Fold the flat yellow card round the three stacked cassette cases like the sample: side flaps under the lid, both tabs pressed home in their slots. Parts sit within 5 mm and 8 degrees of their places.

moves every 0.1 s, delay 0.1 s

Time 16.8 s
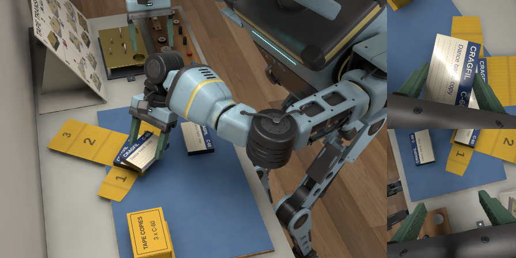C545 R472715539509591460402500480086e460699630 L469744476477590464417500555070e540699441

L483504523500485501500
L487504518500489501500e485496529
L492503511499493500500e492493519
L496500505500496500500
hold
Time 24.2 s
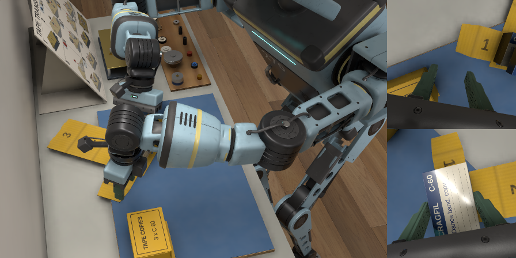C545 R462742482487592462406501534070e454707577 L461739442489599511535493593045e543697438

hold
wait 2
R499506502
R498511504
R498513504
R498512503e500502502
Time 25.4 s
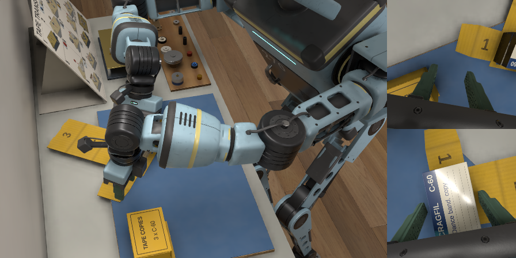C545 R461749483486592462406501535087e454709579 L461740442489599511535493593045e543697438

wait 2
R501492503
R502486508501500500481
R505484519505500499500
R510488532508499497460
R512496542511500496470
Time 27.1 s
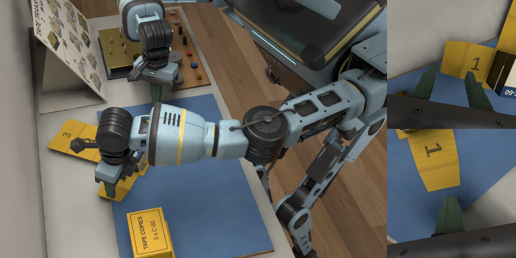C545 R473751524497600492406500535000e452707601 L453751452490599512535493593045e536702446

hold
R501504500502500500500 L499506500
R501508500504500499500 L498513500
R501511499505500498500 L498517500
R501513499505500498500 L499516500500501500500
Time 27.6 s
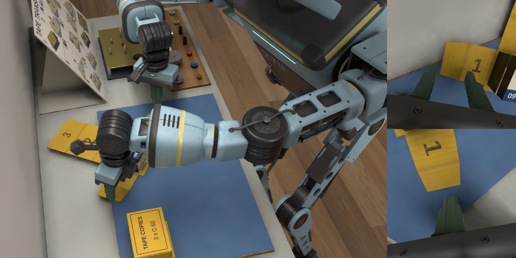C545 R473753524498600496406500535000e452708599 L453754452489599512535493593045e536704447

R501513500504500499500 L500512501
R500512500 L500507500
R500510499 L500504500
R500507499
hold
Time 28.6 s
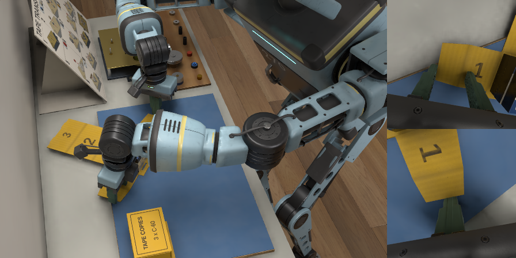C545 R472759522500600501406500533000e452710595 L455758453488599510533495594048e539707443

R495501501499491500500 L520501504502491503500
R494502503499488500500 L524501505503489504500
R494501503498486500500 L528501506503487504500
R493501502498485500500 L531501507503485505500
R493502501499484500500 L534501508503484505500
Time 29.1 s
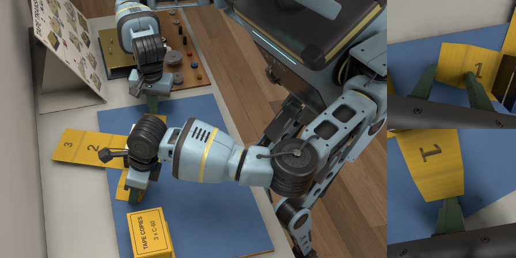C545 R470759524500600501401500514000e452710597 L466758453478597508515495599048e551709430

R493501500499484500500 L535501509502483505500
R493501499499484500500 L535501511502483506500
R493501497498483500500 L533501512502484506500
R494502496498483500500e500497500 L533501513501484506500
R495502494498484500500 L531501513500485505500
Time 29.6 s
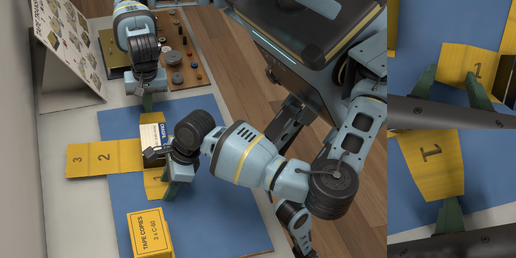C545 R466759525500600501401500484000e453710599 L485758456466594499484495599048e569711417

R496501493499486500500 L527501513501486505500
R497501493499487500500 L524501513501487505500
R498502493498489500500 L520501512501490504500e507500497
R499502493498491499500 L516502510501492503500
R500502495 L509502506
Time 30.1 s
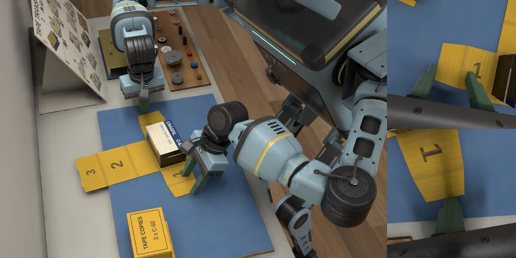C545 R464759524499600501408500462000e452709598 L498758460459591488461495592048e577712414

R500502498 L504502502
R499503503499499500500 L502503498
R497503507 L503503496501500500500
R497503507 L503503495
hold
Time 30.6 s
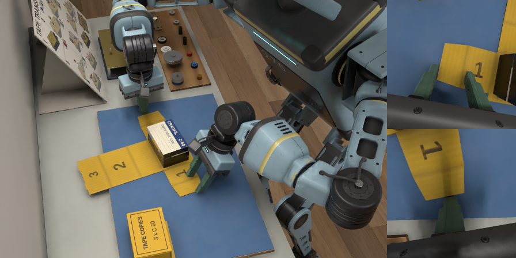C545 R463759524500600500409500459000e452709600 L501757460458590488460493591044e579712413

hold
hold
R501503495501501500500 L498503503500500499500
R503503490 L496503506
R504503489 L496502506501501499500
R502501494499501499500 L497500503
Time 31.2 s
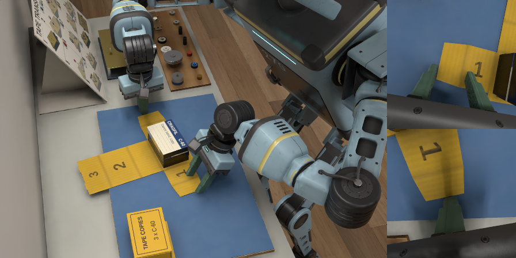C545 R464759523500600501409500459000e452710598 L500758461459590488460494591047e578712413

R503493493496500498500 L496492504
R503486494494499498500 L496484505
R500488501 L499487501501501502508
R498498508498500499500 L502499496
R497510507502501500500 L502511493
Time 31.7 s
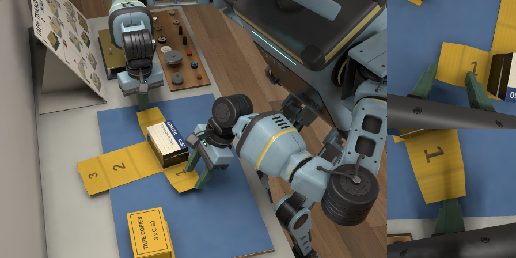C545 R464755522501600497409500460000e452709600 L500753461459590488460494592047e578710413

R499514501503500501500 L500515498
R503510493 L497510504
R505501489e499497488 L496501509
R504493491498500499500 L496492508
R503484493496500498500 L496483507501501501500e494489501
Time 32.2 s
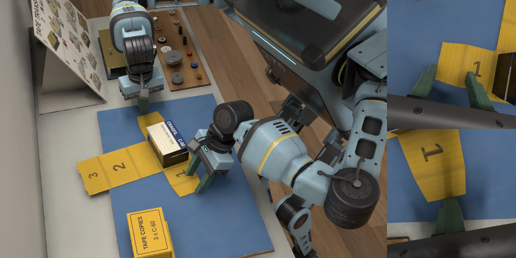C545 R464759523500600501408500460000e452709598 L500758461459590488460494591049e578713413

R505477490495499498500 L495476512501501506500
R508477485495499498500 L493475518500500510500
R509480481493498497500 L492477520501500512500
R508481480490496496500 L491478520502500513500
R509481477488494494500 L490480522503499512500
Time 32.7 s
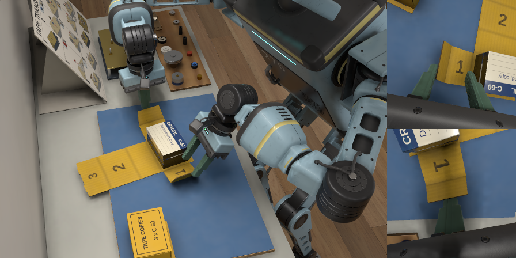C545 R466749517503600493409500459000e452706595 L498746467449585487460490591047e574709414

R511483474486492492500 L490481524503498511500
R512488470485491492500 L489485526502499510500e481497510
R511493471487491493500 L489491525500499508500
R507497482492495495500 L493496515499499505500
R503499493 L498499505
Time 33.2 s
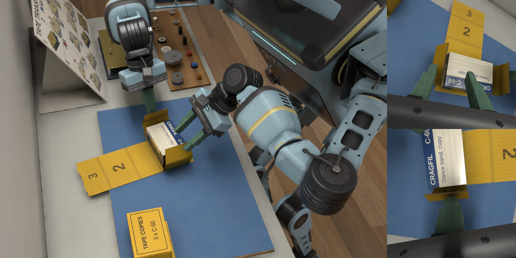C545 R472741503518594471416500446000e452708592 L492738479434574488461480590047e566708419

R500500499499500500500
hold
hold
hold
R497502507502501501500 L501491497
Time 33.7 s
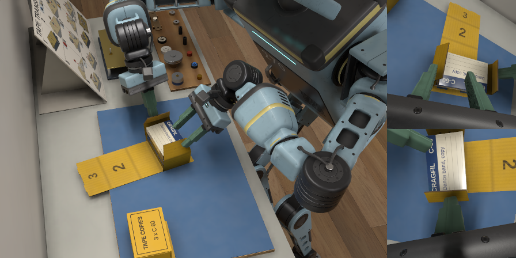C545 R473741501520593469417500445000e452709592 L492737481433573487461480590047e564708419

R493505514505503502500 L502482496
R489507522508504504500 L498479503496500500500
R486509528510506505500 L493483512492499499500
R484509533511507506500 L488498522489499498500
R483510534511507507500 L487513526488499498500e462491532
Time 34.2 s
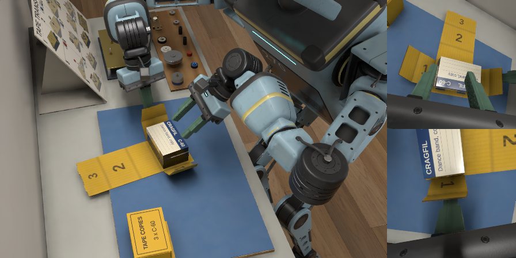C545 R469744510514597478413501450000e452708596 L491730482433573483461485591046e560702422

R486511528510506506500 L491524518490499499500
R490511521508505504500 L496528507494499499500
R494512511 L500527500497500499500
R497511504 L500522499
R499507502501500500500 L500516500
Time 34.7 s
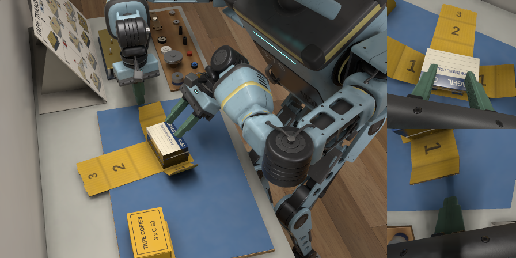C545 R462750523504600492409500459000e453707603 L487741490436571471459500591046e548704432

L500510500
hold
R500500499
hold
hold
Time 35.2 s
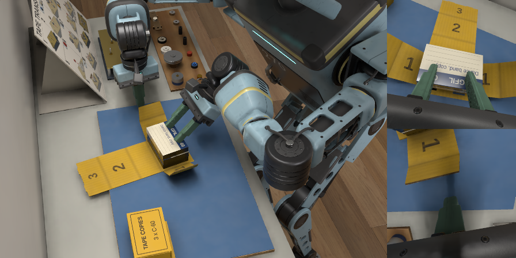C545 R462751524504600493409500459000e453708603 L487744490434570471460499591046e548706432

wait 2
R500498499499499500500e500495500 L502499497
R500496498 L504490493502500497500
R500493497499499500500 L508481482504500497500
R502492496498499499500 L513478472506500496500
R502491496498499499500 L518484461508500495500e544492466
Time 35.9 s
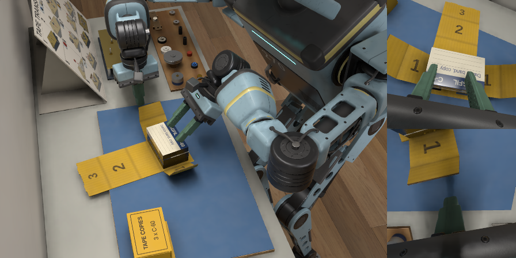C545 R462749523504600491409500458000e453706603 L489739484437573474459497591046e556703425

R502492496498499499500 L521493454510500495500e555499464
R502492496 L520501454510500495500e557504469
R502493497499499499500 L518507459508500495500
R501494498 L511514475504500497500
R501497497499499500500 L503519492
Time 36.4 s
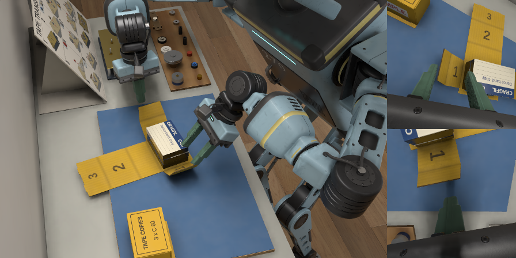C545 R463745521506599488410500456000e452705602 L499737464443581486459487590046e579704412

R505498488499499500500 L495513509
R509500481 L491505519500500500500
R508504482 L491503519
R505507487499500499500 L493504516500500501500
R506499484494496497500 L492497518501500505500
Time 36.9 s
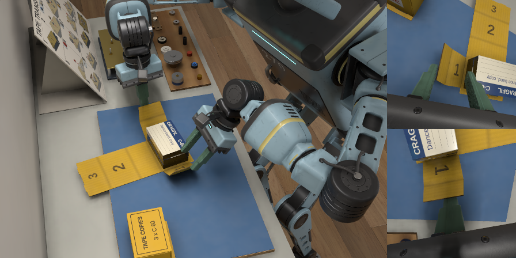C545 R466745513506599488411500455000e452706595 L497743468444582487459486590047e574708415

R509489478488492494500 L490487522502499509500e485497507
R512488473486491492500 L490485524501498510500
R512492472487492492500 L490489524500498508500
R508496482492495495500 L493495515500499505500
R503499493 L497499505500500502500
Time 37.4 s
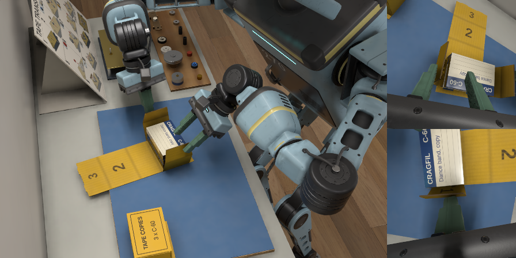C545 R471742502519594471417500445000e452709592 L492738479434574487459480589047e566708419

hold
L501500500
hold
R500501499499499499500 L500500501
R503503493494496496500 L497502507499500502500
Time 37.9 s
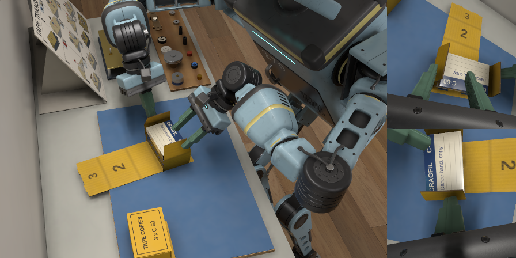C545 R472741500521593469418500443000e452710591 L492738480433573487459479589047e565708419

R505506487490493493500 L494504513497500504500
R504505488489491491500 L493505515496499503500
R503503491489490491500 L493506514495499501500
R501502496493491494500 L495507511493500498500
R500503498496492497500 L496507509491500496500e481492514
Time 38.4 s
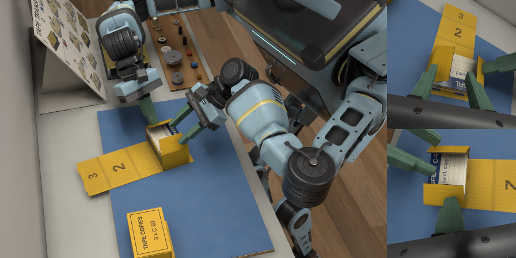C545 R473743496537583459426500433000e453717592 L489740486430569482459483590047e557709424

L496507508490500495500
L495507510491500495500
L495508507494500497500
R502502498 L496508503
R497495500 L497506501
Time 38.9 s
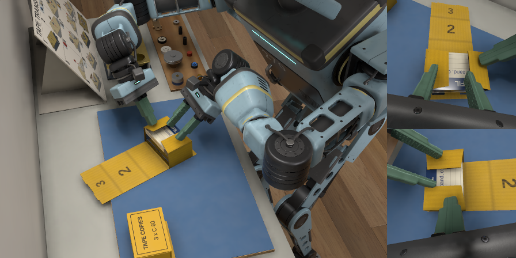C545 R473743496542581459430499428000e454718592 L488743490436571470458501591045e548706432

R490489502501500500510 L498506500
R481488503505503503508e497483497 L499507499
R478493501509507505506 L500508499
R476498498511509507500 L501509499
R475503497512510508510 L500510499
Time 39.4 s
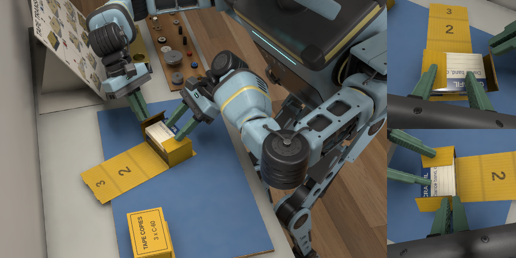C545 R466739497537585463427502432011e453713591 L487744490435569470459501591046e547707433

R475506496513510509500
R475508496513510509507
R475511495513510509500
R476514495513510509507
R478518494513510509500
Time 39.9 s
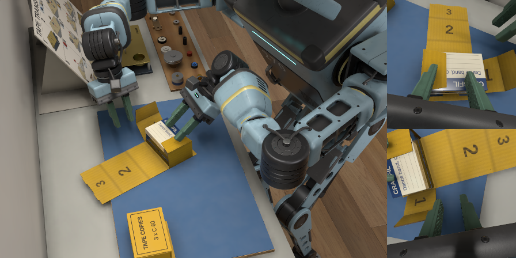C545 R453742495517596479415504447028e453705581 L487744490434569469459501591046e547707433

R480521493512510508505
R484521493510509507500
R487519495509507506500
R490520495505504504500
R493520495
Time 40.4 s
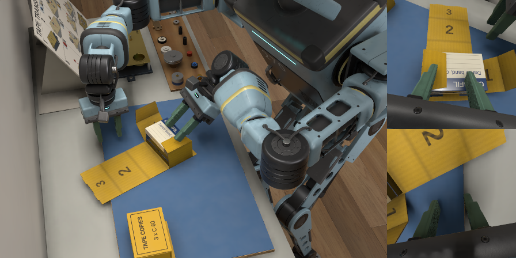C545 R443752492501600499407501463040e456704568 L487744490434569469459502591046e547707433

R495517496
R498511497
R499506498
hold
hold
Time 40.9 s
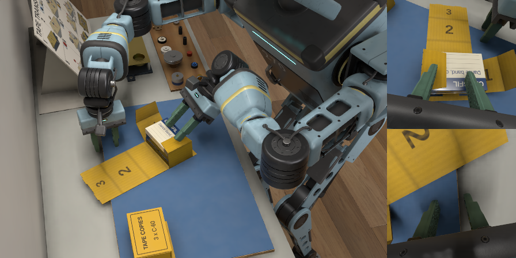C545 R441759491500600500407500464040e457707566 L487744490434569469459502591046e547707433

R499494503499498499493 L500502498505499499500
R499485509498496499479 L501495497508498501500
R503476518496493498500 L503490494510496503500
R509473526494489497486 L506488491511495504500
R515476533493487496500 L510491485511495500500e521500481
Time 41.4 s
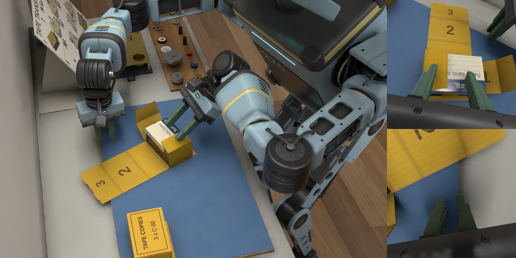C545 R442752496502600496410500456013e454704576 L488741489434570474455491589046e551708429

R521480535492486495494 L514495478510495495500e525498479
R528485531493487495500 L515499475508495492500
R533489525494489495500 L516504475507495491500
R531493517496491496500 L517504478505495493500
R525496509497494497500 L516502484503496496500
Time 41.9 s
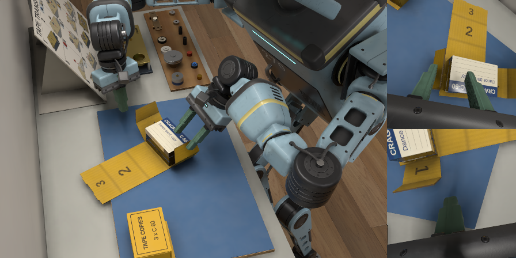C545 R454743511511598485422500438000e452705594 L495740478443579480447483583046e562708421

R518499499498497497500 L511499495501498498500
R513499490498499497500 L503496505
R512497484497499497500 L494493514499499503500
R512494482496498496500 L488493518498498506500
R513496482495496495500 L487495519497499507500e479495514
